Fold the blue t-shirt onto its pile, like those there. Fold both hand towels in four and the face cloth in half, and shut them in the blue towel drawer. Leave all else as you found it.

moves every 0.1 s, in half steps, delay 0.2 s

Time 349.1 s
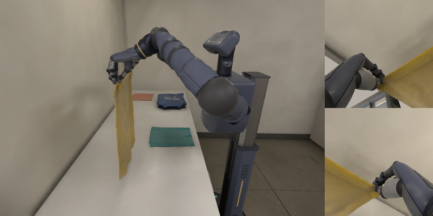C522 R458539480467594501406467504000t515540624i523552626m507552626r487547622l472549610e503528555 L457539421467594501594533496000t514460625i521448626m506446627r487454622l472451609e533534354

hold
hold
hold
hold
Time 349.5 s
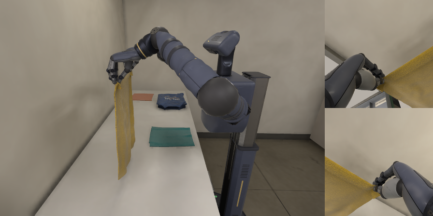C522 R458539480467594501406467504000t515540624i523552626m507552626r487547622l472549610e503528555 L457539421467594501594533496000t514460625i521448626m506446627r487454622l472451609e533534354

hold
hold
hold
hold
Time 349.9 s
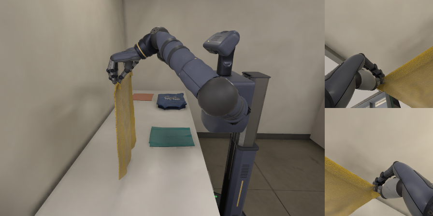C522 R458539480467594501406467504000t515540624i523552626m507552626r487547622l472549610e503528555 L457539421467594501594533496000t514460625i521448626m506446627r487454622l472451609e533534354

hold
B496500500
B489500500
B479500500
B469500500
B460500500
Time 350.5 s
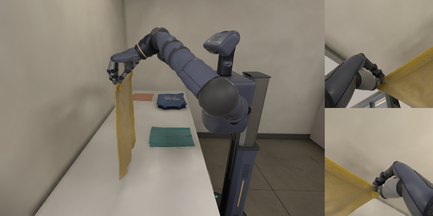C522 R460539480467594501406467504000t515540624i523552626m507552626r487547622l472549610e508528555 L459539421467594501594533496000t514460625i521448626m506446627r487454622l472451609e537534354

B453500500
B446500500
B440500500
B435500500
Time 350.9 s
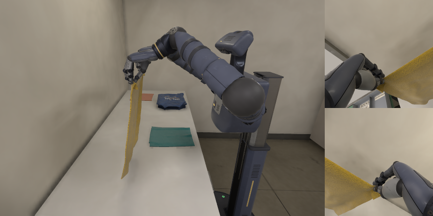C522 R479539480467594501406467504000t515540624i523552626m507552626r487547622l472549610e527528555 L478539421467594501594533496000t514460625i521448626m506446627r487454622l472451609e557534354

B432500500
B431500500
B430500500
B431500500
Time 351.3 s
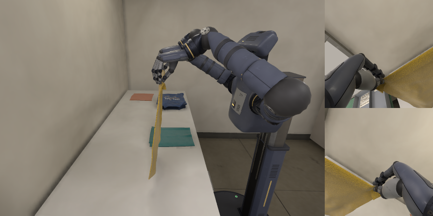C522 R503539479467594501406467504000t515540624i523552626m507552626r487547622l472549610e549528555 L502539421467594501594533496000t514460625i521448626m506446627r487454622l472451609e578534354

B434500500
B438500500
B442500500
B448500500
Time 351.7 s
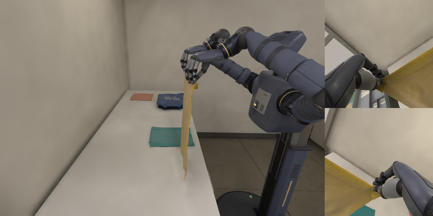C522 R537539479466594501406466504000t515540624i523552626m507552626r487547622l472549610e585528554 L535539420467594501594533496000t514460625i521448626m506446627r487454622l472451609e614534354

B456500500
B465500500
B474500500
B483500500
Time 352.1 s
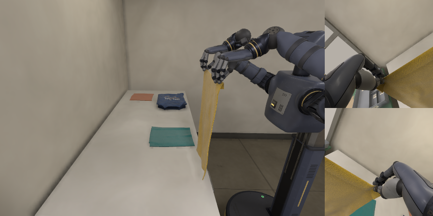C522 R557538479466594501406466504000t515540624i523552626m507552626r487547622l472549610e601528554 L555539420466594501594534496000t514460625i521448626m506446627r487454622l472451609e630534354

B492500500
hold
hold
hold
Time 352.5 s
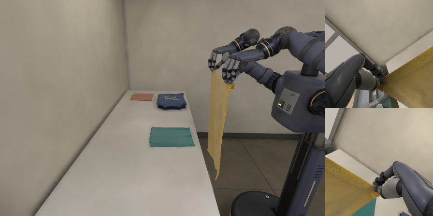C522 R564538479466594501406466504000t515541624i523552626m507552626r487547622l472549610e609528554 L563539420466594501594534496000t514460625i521448626m506446627r487454622l472451609e639534354

hold
hold
hold
hold
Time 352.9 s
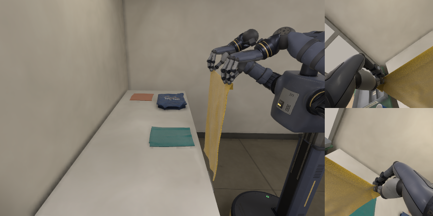C522 R564539479467594501406467504000t515541624i523552626m507552626r487547622l472549610e609528554 L562539420467594501594533496000t514460625i521448626m506446627r487454622l472451609e638534354

hold
L500500500
hold
hold
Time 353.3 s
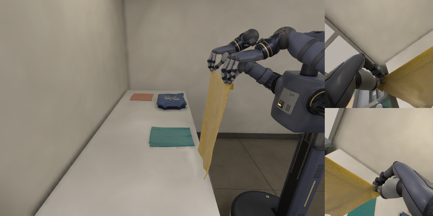C522 R564539479467594501406467504000t515541624i523552626m507552626r487547622l472549610e609528554 L562539420467594501594533496000t514460625i521448626m506446627r487454622l472451609e638534354

hold
hold
hold
hold
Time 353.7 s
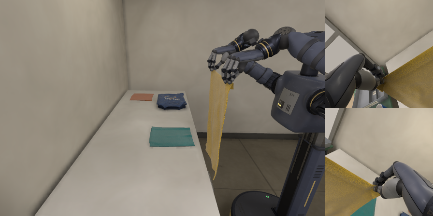C522 R564539479467594501406467504000t515541624i523552626m507552626r487547622l472549610e609528554 L562539420467594501594533496000t514460625i521448626m506446627r487454622l472451609e638534354

hold
hold
hold
hold
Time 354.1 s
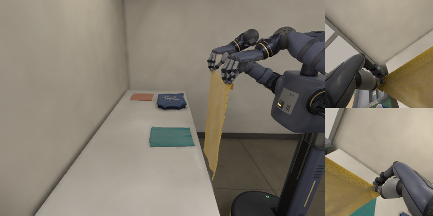C522 R564539479467594501406467504000t515541624i523552626m507552626r487547622l472549610e609528554 L562539420467594501594533496000t514460625i521448626m506446627r487454622l472451609e638534354

hold
hold
hold
hold
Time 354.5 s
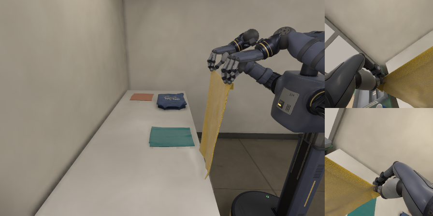C522 R564539479467594501406467504000t515541624i523552626m507552626r487547622l472549610e609528554 L562539420467594501594533496000t514460625i521448626m506446627r487454622l472451609e638534354

hold
hold
hold
hold
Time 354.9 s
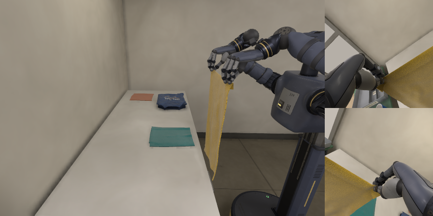C522 R564539479467594501406467504000t515541624i523552626m507552626r487547622l472549610e609528554 L562539420467594501594533496000t514460625i521448626m506446627r487454622l472451609e638534354

hold
hold
hold
hold
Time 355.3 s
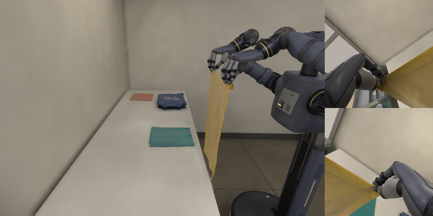C522 R564539479467594501406467504000t515541624i523552626m507552626r487547622l472549610e609528554 L562539420467594501594533496000t514460625i521448626m506446627r487454622l472451609e638534354

hold
hold
hold
hold
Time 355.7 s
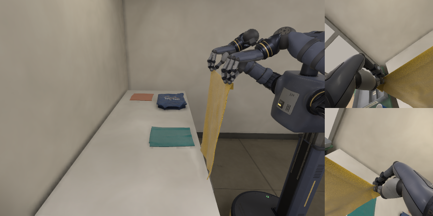C522 R564539479467594501406467504000t515541624i523552626m507552626r487547622l472549610e609528554 L562539420467594501594533496000t514460625i521448626m506446627r487454622l472451609e638534354

hold
hold
hold
hold
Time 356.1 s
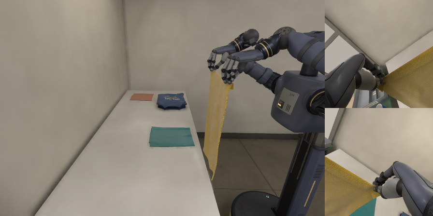C522 R564539479467594501406467504000t515541624i523552626m507552626r487547622l472549610e609528554 L562539420467594501594533496000t514460625i521448626m506446627r487454622l472451609e638534354

hold
hold
hold
hold
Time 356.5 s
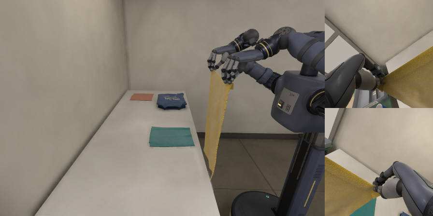C522 R564539479467594501406467504000t515541624i523552626m507552626r487547622l472549610e609528554 L562539420467594501594533496000t514460625i521448626m506446627r487454622l472451609e638534354

hold
hold
hold
hold
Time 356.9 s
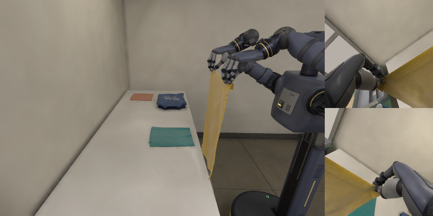C522 R564539479467594501406467504000t515541624i523552626m507552626r487547622l472549610e609528554 L562539420467594501594533496000t514460625i521448626m506446627r487454622l472451609e638534354

hold
hold
hold
hold
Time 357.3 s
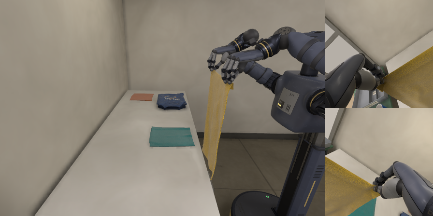C522 R564539479467594501406467504000t515541624i523552626m507552626r487547622l472549610e609528554 L562539420467594501594533496000t514460625i521448626m506446627r487454622l472451609e638534354

hold
hold
hold
hold
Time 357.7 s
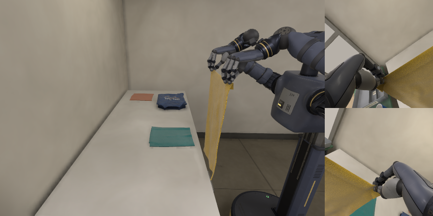C522 R564539479467594501406467504000t515541624i523552626m507552626r487547622l472549610e609528554 L562539420467594501594533496000t514460625i521448626m506446627r487454622l472451609e638534354

hold
hold
hold
hold
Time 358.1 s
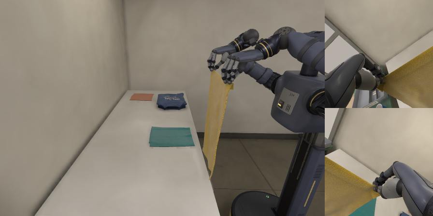C522 R564539479467594501406467504000t515541624i523552626m507552626r487547622l472549610e609528554 L562539420467594501594533496000t514460625i521448626m506446627r487454622l472451609e638534354

hold
hold
hold
hold
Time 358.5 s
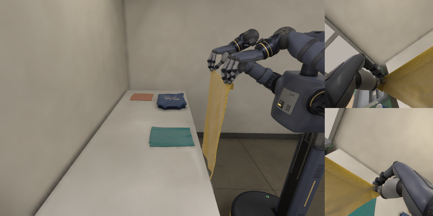C522 R564539479467594501406467504000t515541624i523552626m507552626r487547622l472549610e609528554 L562539420467594501594533496000t514460625i521448626m506446627r487454622l472451609e638534354

hold
hold
hold
R500506500 L500504498
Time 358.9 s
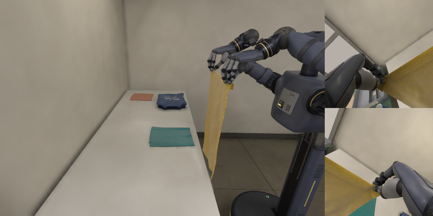C522 R564539479467594501406467504000t515541624i523552626m507552626r487547622l472549610e609528554 L562539420467594501594533496000t514460625i521448626m506446627r487454622l472451609e638534354

R500512498 L498510498500498502500
R498516498500500502500 L497516495
R496518499 L495518495
R492520498 L493518496
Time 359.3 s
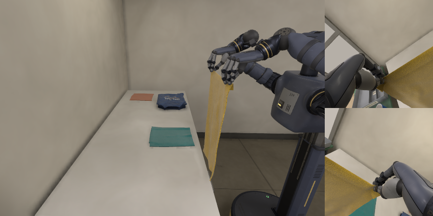C522 R564540479466594501406466504000t515541624i523552626m507552626r487547622l472549610e608529554 L562540420466594501594534497000t514460625i521448626m506446627r487454622l472451609e639535353

R490520498 L491520496
R490522498 L487522495
R488524500 L485524495
R484526499 L482526497
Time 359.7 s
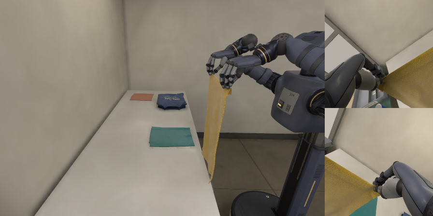C522 R562545478466594501406466504000t515541624i523552626m507552626r487547622l472549610e607532554 L560545419466594501594534497000t514460625i521448626m506446627r487454622l472451609e638537352

R480526500 L480526496
R474528499 L472530497
R465530499 L464530497
R457534500 L458532498
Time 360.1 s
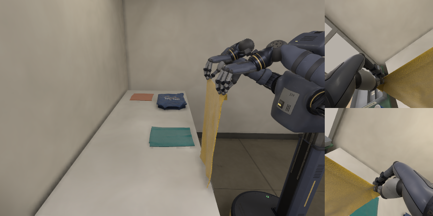C522 R558550478466594501406466504000t515541624i523552626m507552626r487547622l472549610e605535554 L556550419466594501594534497000t514460625i521448626m506446627r487454622l472451609e637540352

R451536502e492520500 L451534499e484506507
R449538502e492520500 L449538500
R448542504 L449542500
R446548504 L447548500
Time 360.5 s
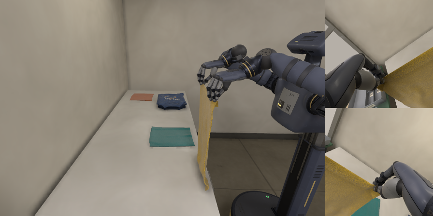C522 R549558478466594501406466504000t515541624i523552626m507552626r487547622l472549610e603540554 L547558418466594501594534497000t514460625i521448626m506446627r487454622l472451609e632541354

R444554503 L443554501502500502500
R440556504502500502500 L439558500
R440558504501500504500 L439560500
R440560504e491534494 L441560501499500504500
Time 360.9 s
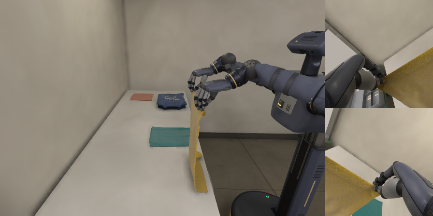C522 R537568478466594501406466504000t515541624i523552626m507552626r487547622l472549610e600547553 L535568419466594501594534497000t514460625i521448626m506446627r487454622l472451609e626546357

R440560504499500504500e491532492 L441558501e472522519
R440560504e490534490 L441558501499500504500e471520523
R442558505501500504500 L441560501501500504500e469522524
R442560505501500506500 L443560501501498504500
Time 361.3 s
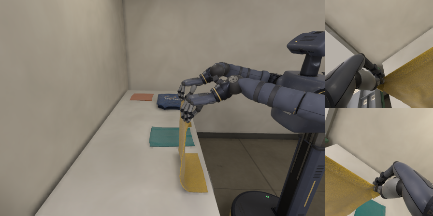C522 R524581478464593501407464504000t515541624i523552626m507552626r487547622l472549610e598554550 L522581419465593501593535496000t514460625i521448626m506446627r487454622l472451609e620550361

R444558505 L443558501499498504500
R446558506499500504500 L445556501499500506500
R448554504499500504500 L449554500
R450552504501500504500 L451552499501500504500
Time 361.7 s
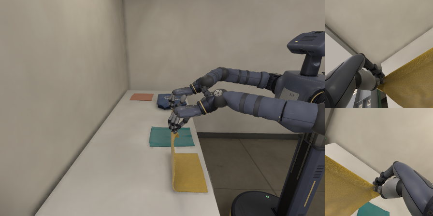C522 R512594479462593502408462503000t515541624i523552626m507552626r487547622l472549610e596562546 L510594420462593501593538497000t514460625i521448626m506446627r487454622l472451609e613556367

R452548505501500504500 L453548499
R455546503499500504500e495522473 L455546499499498504500
R456544504499500504500 L457544500499498504500e477520534
R460540506 L461540500
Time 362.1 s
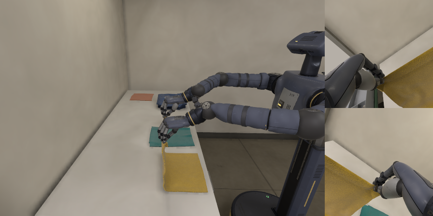C522 R502605479460592502408460503000t515541624i523552626m507552626r487547622l472549610e595568540 L500605420461592502592539497000t514460625i521448626m506446627r487454622l472451609e607563374

R464538505501500504500 L463536501499500504500
R469534504 L467534500
R473530503 L472528498
R483516503500500502500 L482516498
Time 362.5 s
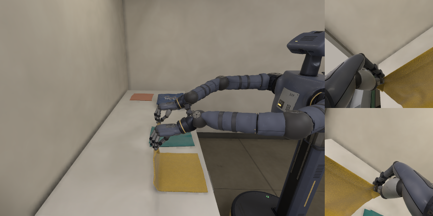C522 R494614480459591502409459503000t515541624i523552626m507552626r487547622l472549610e595573533 L492614421459591501591541497000t514460625i521448626m506446627r487454622l472451609e603567381

R493504503
hold
hold
hold
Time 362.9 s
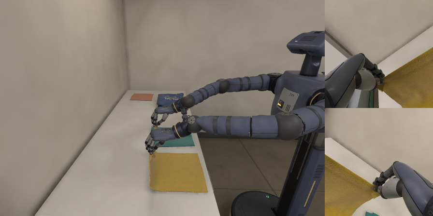C522 R491617479458591501409458503000t515541624i523552626m507552626r487547622l472549610e595575530 L488617420459591501591541497000t514460625i521448626m506446627r487454622l472451609e602569383

hold
hold
hold
hold
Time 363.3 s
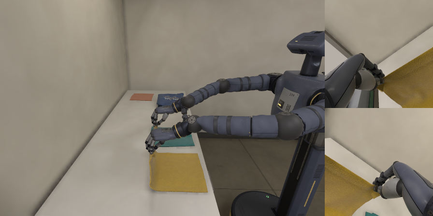C522 R491617479458591501409458503000t515541624i523552626m507552626r487547622l472549610e595575530 L488617420458591501591542497000t514460625i521448626m506446627r487454622l472451609e602569383

R507502504500500498500 L509504496500500498500
R515508505499500494500 L517510495501500496500
R522512504500502492500 L523514496501500494500
R524514503500502490500 L525516495500498490500
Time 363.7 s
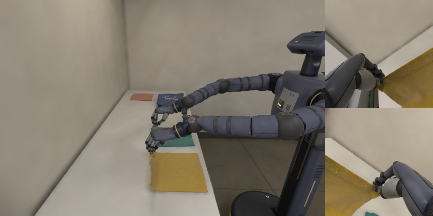C522 R492617479459591501409459503000t515541624i523552626m507552626r487547622l472549610e595575532 L490617420459591502591541497000t514460625i521448626m506446627r487454622l472451609e603569382

R528518502500500488500 L529518496498498487500
R530522502500500488500 L531520496498500487500
R532524502499500485500 L534522494499500485500
R535526501499500484500 L536526495499500484500
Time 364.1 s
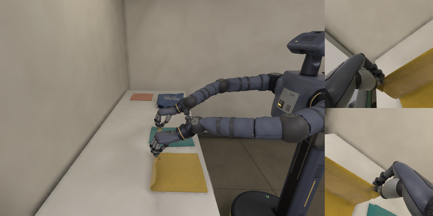C522 R498621479466594501406466503000t515541624i523552626m507552626r487547622l472549610e595576535 L496621420466594501594534497000t514460625i521448626m506446627r487454622l472451609e604569379

R538528501500500482500 L538528495500500482500
R541530500500500480500e500500510 L540530494500500480500e506490491
R543532500500500478500 L542532494498500477500
R543532500501500476500 L544534494499500475500
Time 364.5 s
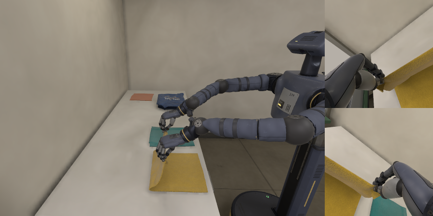C522 R506627479478598500403478504000t515541624i523552626m507552626r487547622l472549610e595577537 L504627419477597501597523497000t514460625i521448626m506446627r487454622l472451609e606568376

R545536501499500473500 L546538495499500473500
R545538501499500473500 L546540495499500473500
R545542501499500475500 L546540495499500475500
R545542501499500475500 L548542495499500475500
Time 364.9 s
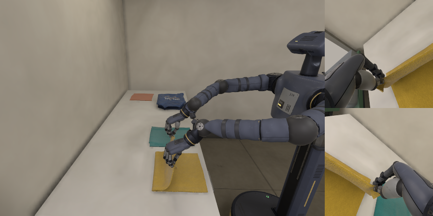C522 R516635478495600500400495503000t515541624i523552626m507552626r487547622l472549610e596579539 L514635419495600501600505497000t514460625i522448626m506446627r487454622l472451609e607569375

R545542501499500475500 L548544495499500475500
R545544501501500476500 L545544497499500475500
R541542500501500476500e503512496 L542542496499500475500e499506506
R539542500500500478500 L539542498498500477500
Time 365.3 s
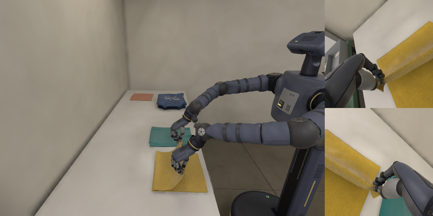C522 R526644477513599499401513503000t515541624i523552626m507552626r487547622l472549610e596584539 L524644418512599500599488497000t514460625i522448626m506446627r487453622l472451609e607571374

R535540501500500480500 L537540497498500479500
R532538502500500482500 L537538497500500482500
R530534502500500482500 L531534498499500484500
R528532502499500484500 L529532498499500484500
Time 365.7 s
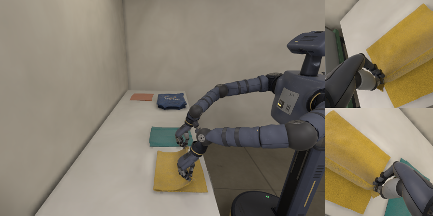C522 R534652477526596499404526503000t515541624i523552626m507552626r487547622l472549610e597586538 L532652418526596499596474497000t514460625i522448626m506446627r487454622l472451609e607573375

R524528503499500485500 L527530497499500485500
R522528502500500488500 L523528498498500487500
R520524502500500490500 L521526498500500488500
R516520501500500490500 L517520497500500490500
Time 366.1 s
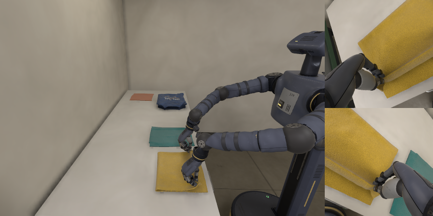C522 R541659477539592498408539503000t515541624i523552626m507552626r487547622l472549610e598591537 L539660417538593499592462497000t514460625i522448626m506446626r487454622l472451609e607577376

R510510502 L511510498
L504504499
hold
R500500502
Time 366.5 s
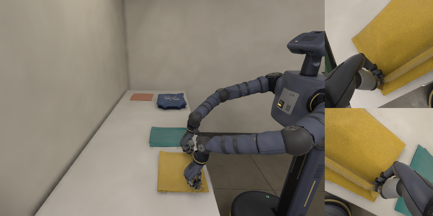C522 R544663477543590498410543503000t515541624i523552626m507552626r487547622l472549610e598592536 L542663417543590499590457497000t514460625i522448626m506446626r487454622l472451609e606578376

hold
Rt507544473i495472486 Lt507455472m499516492r500499500
Rt505532483i497482491m497492495r500505501l499505500 Lt505467482i498517491m498509494r500494500l499495501
Rt502506495i498500498m497506498r500514501l498516501 Lt502493495i499499498m499496498r500490500l499488501
Rt501487500i499514499m498516500r499518500l499518501 Lt501513500i500487500m501487500r499481500l500482500
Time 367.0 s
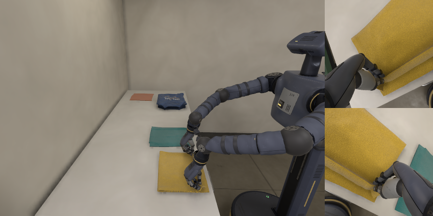C522 R544663477543590498410543503000t514541624i522553626m506552626r487548622l472550610e598592536 L542663417543590499590457497000t514459625i521447626m502447626r487452622l472450610e607578376

Rt502483501i500515499m500515500r500513500l501516500 Lt502517500i501483500m502485500r500486500
Rt501481501i500515498m500512500r500509499l502506499 Lt501519501i500485499m501488500r501490500l501494499
Rt500492501i500506500m500504500r501505500l502504499 Lt500509500i500494499m500495499r501495500l501495499
Rt500499500i500501500l501502499 Lt500502500m500499500
